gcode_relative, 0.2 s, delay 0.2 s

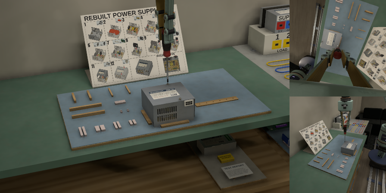R 946 -210 289, -3 0 -100, 47 -88 -1, 30. Base. Camera 914 1263 816, 7 -89 -46, -100 -6 -3

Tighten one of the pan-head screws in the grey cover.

G91 G1 X-1.5 Y1.0 Z0.6 A-0.1 B0.1 C18.2 S21.1
